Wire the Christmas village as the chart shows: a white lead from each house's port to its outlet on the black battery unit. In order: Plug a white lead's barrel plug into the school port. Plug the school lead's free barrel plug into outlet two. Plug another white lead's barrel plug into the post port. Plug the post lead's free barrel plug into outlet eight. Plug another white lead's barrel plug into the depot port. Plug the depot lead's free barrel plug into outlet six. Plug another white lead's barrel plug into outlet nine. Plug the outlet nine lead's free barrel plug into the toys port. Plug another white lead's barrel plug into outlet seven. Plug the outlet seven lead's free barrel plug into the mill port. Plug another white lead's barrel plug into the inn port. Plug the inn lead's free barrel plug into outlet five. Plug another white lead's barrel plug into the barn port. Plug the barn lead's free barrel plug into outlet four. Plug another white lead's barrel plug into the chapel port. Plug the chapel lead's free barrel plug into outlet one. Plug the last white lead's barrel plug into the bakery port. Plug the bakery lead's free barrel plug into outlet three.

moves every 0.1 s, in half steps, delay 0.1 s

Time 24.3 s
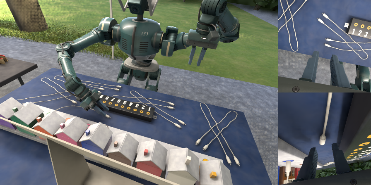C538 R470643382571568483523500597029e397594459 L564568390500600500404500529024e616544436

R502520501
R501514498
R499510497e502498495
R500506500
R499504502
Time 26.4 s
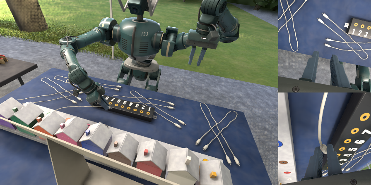C538 R473628382543590509479501598011e414575443 L564568390500600500404500529024e615544436

R538466504487456534500
R542474503485456533500 L500500500
R548486506484458532500
R550492505480458530500
R552496506477458527500
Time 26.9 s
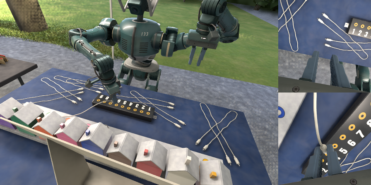C538 R484622384509599506442500581011e431564438 L564568390500600500404500529024e615545436

R550498505476458524500
R551498503474458524500
R553500504471458522500e539470500
R552500506470456519500
R550500507469458517500
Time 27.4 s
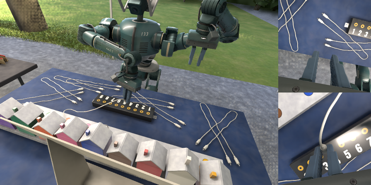C538 R498621385488597480415500552011e442557437 L564569390500600500404500529024e615544436

R550500505468458514500
R553502504467458511500
R550508505465458509500
R548514506464458506500
R538520504468462503500
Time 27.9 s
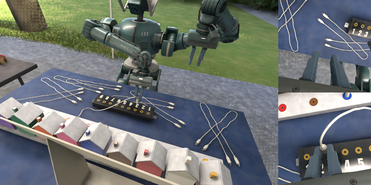C538 R512623387493584446401500514011e447554438 L564569390500600500404500529024e615545436

R528526501473468501500e503500499
R514530502483480499500
R507532503494490499500
R502522501
hold
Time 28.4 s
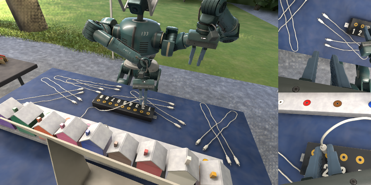C538 R517630388505574432400500493011e448556437 L564569390500600500404500529024e615544436

hold
hold
R500500500
R499504502
R496514505
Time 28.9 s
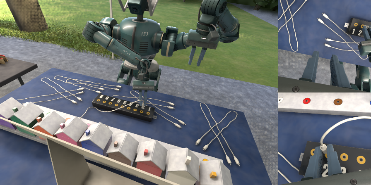C538 R517630388505574433400500493011e447556437 L564569390500600500404500529024e615544436

R495520507
R497518503
R500518500
R500516500
R500516500
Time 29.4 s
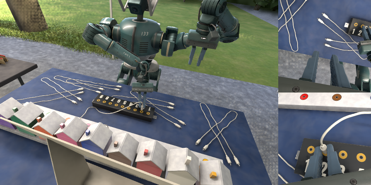C538 R516635389505574433400500493011e448559436 L564569390500600500404500529024e615544436

R499514502
R501516503502500501500e509502500
R501518503504500500500
R500518504506500501500
R502520505
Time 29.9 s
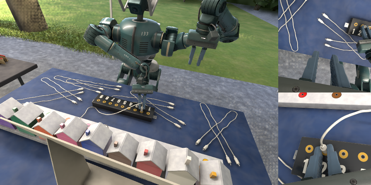C538 R516637389504573432400500494011e449560436 L564568390500600500404500529024e615544436

R502522505
R502520505
R502516505
hold
R500514504
R501510503504498500500
R501506503503498499500
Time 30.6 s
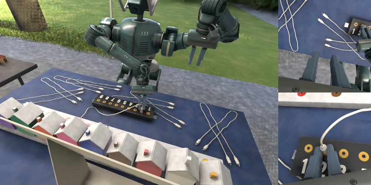C538 R516638389504573432400500494011e449561436 L564568390500600500404500529024e615544436

R502502501500500500500
R500498500
hold
hold
hold
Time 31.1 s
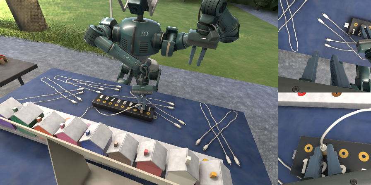C538 R516638389504573432400500494011e449561436 L564568390500600500404500529024e615544436

hold
R500498500500500500513
hold
hold
hold
R500490511
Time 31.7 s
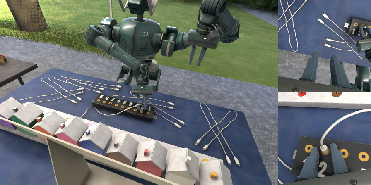C538 R516638389504573432400500494024e448560436 L564568390500600500404500529024e615544436

R499468526
R499442537
R498418539e483440519
R498410534e484436521
R499412526500500500500e481444522
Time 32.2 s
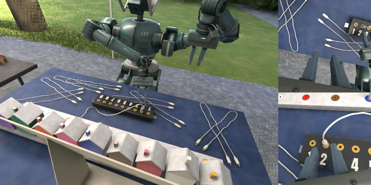C538 R516624396504573432400500494024e445549440 L564569390500600500404500529024e615544436

R499428517e483458519
R500448511
R501468507
R499486502
hold
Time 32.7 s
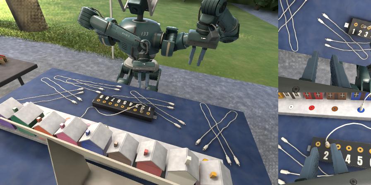C538 R516609400504573432400500493024e442542443 L564568390500600500404500529024e615544436

hold
hold
B499498500
B495492500
B489484500
L498498504500500500500 B484477500
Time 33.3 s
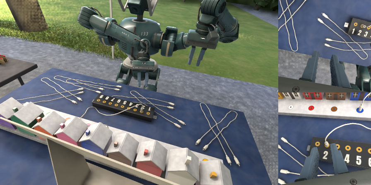C538 R514609402504573432400500494024e440542446 L563569391500600500404500529024e613544439

B481472500
B479470500
B479469500
B481472500
B485476500
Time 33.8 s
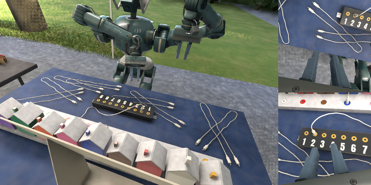C538 R502609417504573432400500494024e428542461 L551568407500600500404500529024e601544454

B489483500
B494492500
hold
R503502499 L502502496
hold
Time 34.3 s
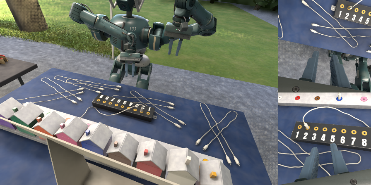C538 R497609422504573432400500494024e424542465 L546569412500600500404500529024e598544458

hold
hold
R496500500502502501500
R474502499511508500500
R448506499522516499500
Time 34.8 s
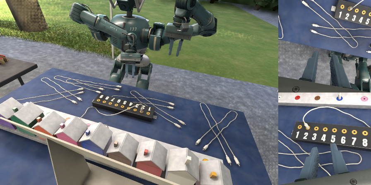C538 R497609423503574433400500495024e423542465 L546569412500600500404500529024e597544458

R424510499536522498500
R409512499543528497500
R400510499544530495500e432516511
R400512499544530493500e434518515
R400512499544532489500
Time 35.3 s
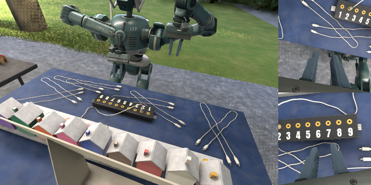C538 R474611422493593463402500518024e405546468 L546568412500600500404500530024e597544458

R400512499543532486500
R402510500541530486500
R402510500542530484500
R400512499541532481500
R402512498538530479500e456534520
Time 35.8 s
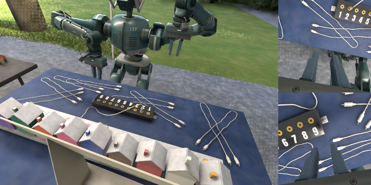C538 R447614421503600504411500547024e389557472 L546569412500600500404500529024e597544458

R404510499537530477500e464532517
R404510499536530474500e469536515
R406514500532530473500e475538513
R410522501530528472500
R423540505528528471500
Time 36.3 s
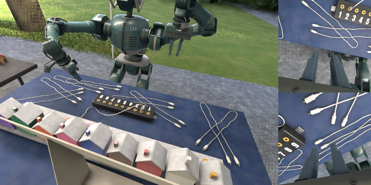C538 R420617420531590531428501570024e381567476 L546569412500600500404500529024e597545458

R441558509526528470500
R467570510524526471500
R495570511519522476500
R509556510511514485500
R510540507505506493500
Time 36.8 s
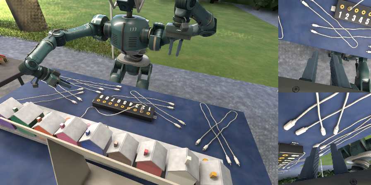C538 R411633423560570539446500584024e381583476 L546569412500600500404500529024e597545458

R505520502501502498500
hold
hold
hold
R510502507
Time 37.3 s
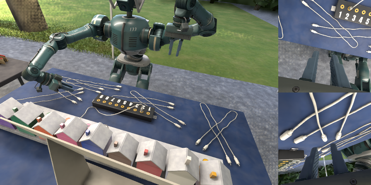C538 R411637423562568538448500585024e381585476 L546569412500600500404500529024e597545458

R523508512
R533512519e483496519
R537518521500502500500e483498514
R529522517
R520526513
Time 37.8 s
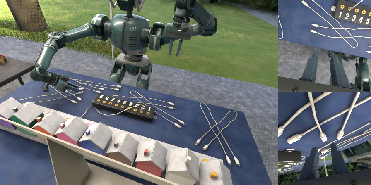C538 R419641428562568538448500586024e377585480 L546569412500600500404500529024e597545458

R512524508
R505522504
R502518501
R501514498
R500510500
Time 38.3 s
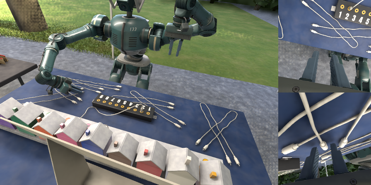C538 R421646429563568538448500586024e377588480 L546569412500600500404500529024e597545458

R500508500
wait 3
R498502499
R498504499
R500500500
hold
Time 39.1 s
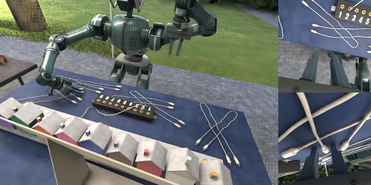C538 R421647429563568538448500586024e378589480 L546569412500600500404500529024e597545458

hold
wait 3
R501500498502500501476
hold
R503498499
hold
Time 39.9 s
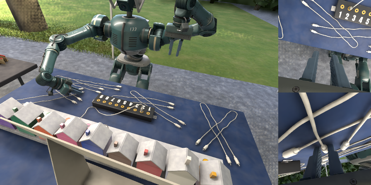C538 R421647429562568538448499586011e378589480 L546569412500600500404500529024e597545458

R500486500
R500474500497500501500
R501460498493496510500
R499450497486490522500
R498434495480486530500
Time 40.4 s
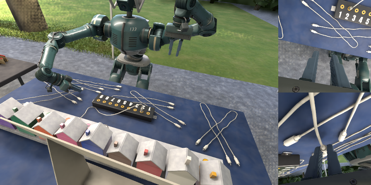C538 R421639428555575536445500584011e376582481 L546569412500600500404500529024e597545458

R494424489475482537500
R489430471471482540500e510424493
R481442454470482539500
R472462440469482536500
R467480431467482536500
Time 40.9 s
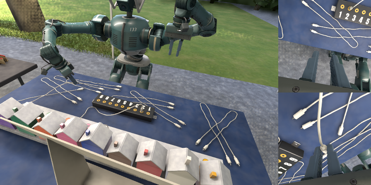C538 R417623419520596518432500574011e378565479 L546569412500600500404500529024e597545458

R465492425467482536500
R466498424465482535500
R468502424461482533500e516482489
R466502424460482530500e511484494
R466502424460482530500
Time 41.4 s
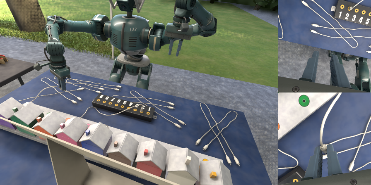C538 R408622399488598485421500561011e384560475 L546568412500600500404500529024e597545458

R466504424460482530500
R466510424459482528500
R468518429458482525500
R474530445460482522500
R481542463466486518500e490522502
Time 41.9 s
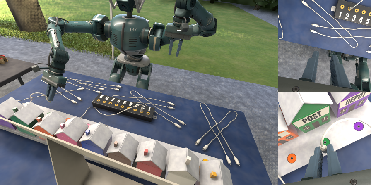C538 R400625379471580448412500548011e384564475 L546569412500600500404500529024e597545458

R491544481480492511500e496520500
R498540495491496505500e498518499
R500524500
hold
hold
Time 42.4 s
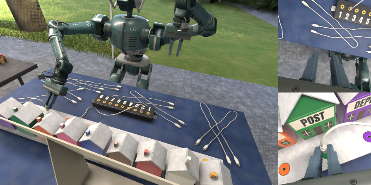C538 R399633377470573439410500544011e383567474 L546569412500600500404500529024e597545458

hold
R501506498
R499514497
R499518497
R501518498
R500518500
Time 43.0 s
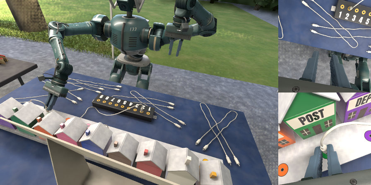C538 R399635376470573439410500544011e384569474 L546569412500600500404500529024e597545458

R499516502
R499516502501500498500
R501518503
R501520503503500499500
R501524503505500498500
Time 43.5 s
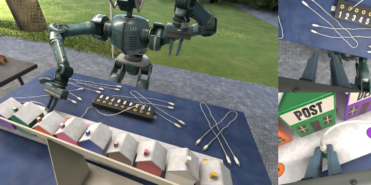C538 R399638377470573439410500544011e384571473 L546568412500600500404500529024e597544458

R501526503
R500530504
R500532504
hold
R502526505
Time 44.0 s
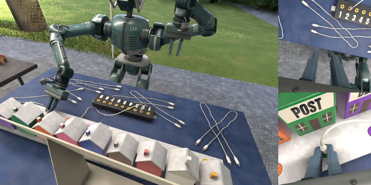C538 R399640377470573439410500545011e384572473 L546568412500600500404500529024e597545458

R503524503
R501518503
R502510501504500500500
R502504501502500501500
R501498498500498500500e503490497
Re503490497
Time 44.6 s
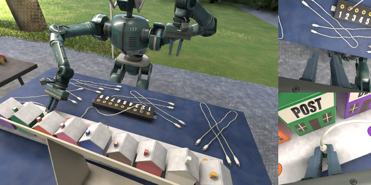C538 R399640377469573439411500545011e384572473 L546569412500600500404500529024e597545458

hold
hold
R501498498498500499513
hold
hold
